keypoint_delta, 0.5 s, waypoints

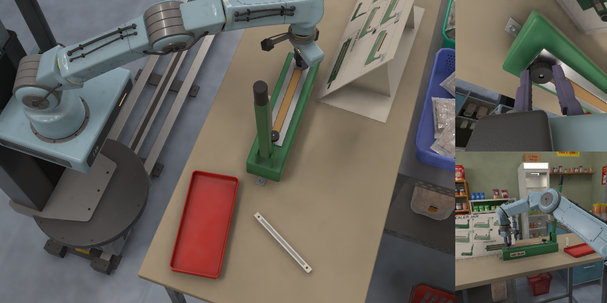R 151 1237 919, -1 100 0, 48 0 -88, 27. Base. Camera 1329, -3 89 46, 100 3 0

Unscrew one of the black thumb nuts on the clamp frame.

R493499488484500461521500540 B500500500
